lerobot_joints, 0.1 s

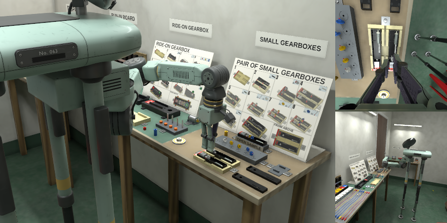R joints -49 95 77 134 77 98 1, 543 -98 69, -1 3 -100, -100 -5 1, 10. Torso joints 610. Base. Camera -261 -836 628, 59 71 -37, 77 -64 -1
{"j1.pos": -49.1, "j2.pos": 94.9, "j3.pos": 76.6, "j4.pos": 133.7, "j5.pos": 76.5, "j6.pos": 97.9, "j7.pos": 1.4, "grip.pos": 8, "t1.pos": 610.4, "forward.pos": 0.0, "left.pos": 0.0, "turn_left.pos": 0.0}

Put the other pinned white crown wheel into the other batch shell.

{"j1.pos": -52.6, "j2.pos": 98.1, "j3.pos": 75.8, "j4.pos": 133.8, "j5.pos": 73.7, "j6.pos": 96.3, "j7.pos": 4.4, "grip.pos": 8, "t1.pos": 610.0, "forward.pos": 0.0, "left.pos": -0.2, "turn_left.pos": 0.0}
